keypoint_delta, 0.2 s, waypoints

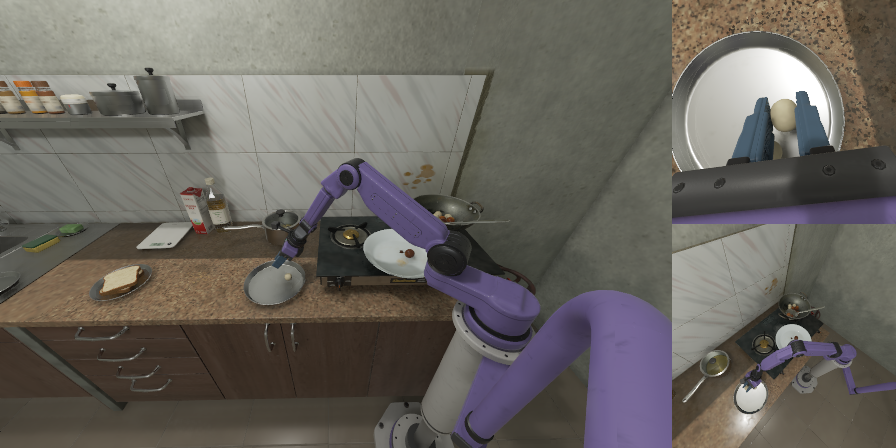R -223 580 649, -60 80 3, 4 0 100, 25. Camera 1448, 0 53 85, 100 0 0

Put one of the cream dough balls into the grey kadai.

R532464512501501505500501496
